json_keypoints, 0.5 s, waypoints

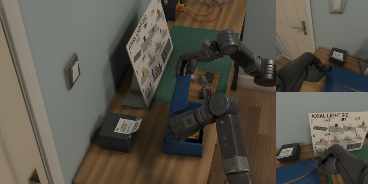R 624 -120 158, 29 51 -81, 87 -49 1, 0, tips 14 38 124, 20 51 124, 4 54 126, -13 56 122, -27 50 109. L 597 127 159, 39 -43 -81, -75 -67 0, 0, tips 15 -40 125, 21 -53 125, 4 -55 125, -13 -55 122, -28 -51 109. Base. Camera 362 1162 1257, 24 -71 -66, -96 -28 -5
{"right": {"points": [589.4, -180.9, 255.7, 615.7, -115.3, 158.2, 633.2, -125.1, 158.4], "thumb": [14.2, 38.3, 124.3], "index": [20.4, 51.4, 124.1], "middle": [4.4, 53.7, 126.0], "ring": [-13.2, 56.0, 122.0], "little": [-27.3, 49.6, 109.1]}, "left": {"points": [550.2, 178.6, 256.6, 589.2, 120.1, 158.8, 604.1, 133.4, 158.9], "thumb": [14.9, -39.5, 124.6], "index": [21.1, -52.5, 125.4], "middle": [4.2, -54.9, 125.2], "ring": [-12.6, -55.4, 122.0], "little": [-27.9, -51.1, 108.9]}, "base": [0.0, 0.0, 0.000]}

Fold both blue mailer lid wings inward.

{"right": {"points": [557.3, -160.9, 248.1, 608.0, -103.6, 155.2, 621.1, -118.7, 155.2], "thumb": [15.9, 50.8, 120.3], "index": [20.3, 49.4, 124.1], "middle": [4.3, 46.2, 122.3], "ring": [-12.7, 52.7, 120.8], "little": [-27.2, 49.6, 109.1]}, "left": {"points": [522.5, 152.3, 249.2, 584.0, 107.2, 156.0, 593.6, 124.7, 156.1], "thumb": [16.1, -52.7, 120.2], "index": [20.4, -46.1, 123.1], "middle": [4.4, -51.4, 123.2], "ring": [-12.0, -50.6, 119.9], "little": [-27.8, -51.0, 108.9]}, "base": [0.1, 0.1, 0.000]}
